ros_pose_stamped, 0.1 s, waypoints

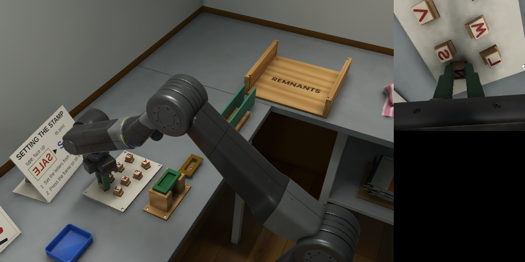R 681 219 31, 0 0 -100, -100 -8 0, 17. Base. Camera -192 577 995, 59 -49 -64, -63 -77 1
pose: {position: {x: 0.6806, y: 0.2187, z: 0.0312}, orientation: {x: 0.735, y: -0.678, z: -0.001, w: 0.002}}
gripper: {position: 0.0169}
base: {forward: 0.0000, left: 0.0000, turn_left: 0.000}

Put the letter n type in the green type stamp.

pose: {position: {x: 0.6788, y: 0.2178, z: 0.0321}, orientation: {x: 0.738, y: -0.675, z: -0.001, w: 0.000}}
gripper: {position: 0.0000}
base: {forward: -0.0002, left: 0.0000, turn_left: 0.000}
